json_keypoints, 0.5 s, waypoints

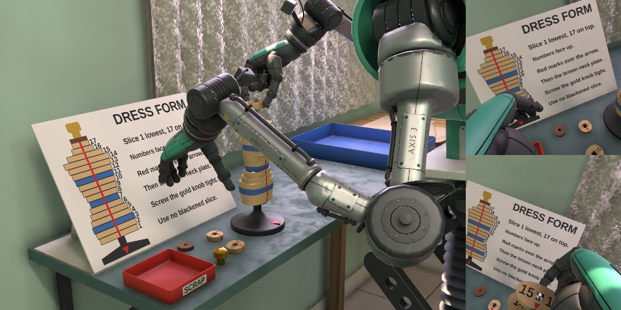R 412 95 278, -2 39 -92, 100 4 -1, 20, tips 16 22 124, 15 69 125, 7 45 66, -10 42 59, -22 41 53. L 372 312 173, 1 -39 -92, -100 -1 0, 96, tips 15 12 123, 21 -106 124, 4 -106 125, -13 -107 122, -28 -104 102. Camera -295 1054 496, 60 -75 -27, -78 -62 -2
{"right": {"points": [415.2, 47.9, 388.3, 392.6, 93.7, 278.0, 432.4, 95.5, 277.7], "thumb": [15.6, 22.2, 123.9], "index": [14.7, 69.4, 125.3], "middle": [6.8, 44.6, 66.1], "ring": [-10.3, 42.1, 59.0], "little": [-21.5, 40.9, 53.3]}, "left": {"points": [371.4, 358.4, 283.5, 314.0, 311.7, 172.6, 430.0, 312.7, 172.9], "thumb": [15.1, 12.0, 123.1], "index": [21.1, -105.7, 124.2], "middle": [4.0, -106.2, 125.3], "ring": [-12.5, -106.9, 121.5], "little": [-28.1, -104.4, 102.2]}}

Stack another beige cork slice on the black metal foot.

{"right": {"points": [414.5, 47.9, 353.7, 399.8, 94.2, 243.3, 424.0, 95.3, 243.2], "thumb": [15.9, 27.5, 123.1], "index": [15.3, 64.6, 124.3], "middle": [6.8, 44.1, 66.7], "ring": [-10.4, 42.2, 59.1], "little": [-21.5, 40.9, 54.3]}, "left": {"points": [371.5, 358.1, 283.7, 314.1, 311.4, 172.9, 430.1, 312.4, 173.1]}}
